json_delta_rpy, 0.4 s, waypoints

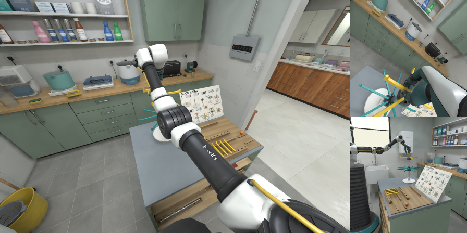R 715 -217 409, 2 -4 -100, 100 -9 2, 4, tips 15 36 124, 25 54 126, 7 56 125, -10 42 57, -22 41 52. Base. Camera 72 -40 692, 72 -34 -60, -43 -90 0

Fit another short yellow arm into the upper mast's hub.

{"arm": {"position": {"x": 12.0, "y": 16.2, "z": -16.5}, "rotation": {"roll": -0.2, "pitch": 0.2, "yaw": 4.2}, "grip": 0.00, "thumb": {"thumb_x": 2.8, "thumb_y": 9.1, "thumb_z": -2.1}, "index": {"index_x": -1.5, "index_y": -5.5, "index_z": -1.9}, "middle": {"middle_x": -0.9, "middle_y": -4.8, "middle_z": -2.0}, "ring": {"ring_x": 0.0, "ring_y": 0.8, "ring_z": -0.8}, "little": {"little_x": 0.3, "little_y": 0.0, "little_z": -0.1}}}
